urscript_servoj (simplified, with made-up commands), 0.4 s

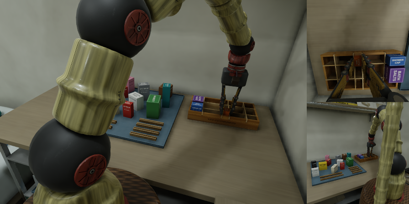R joints 38 29 26 72 0 53 -28, 560 -417 71, 0 0 -100, 19 98 0, 25. Torso joints 143. Base. Camera -209 -159 515, 87 7 -49, 9 -100 1
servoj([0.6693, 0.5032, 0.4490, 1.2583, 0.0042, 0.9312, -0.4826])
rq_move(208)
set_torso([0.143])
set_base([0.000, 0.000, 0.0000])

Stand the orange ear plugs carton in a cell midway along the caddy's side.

servoj([0.6709, 0.5044, 0.4494, 1.2582, 0.0044, 0.9314, -0.4843])
rq_move(179)
set_base([0.000, 0.000, -0.0001])
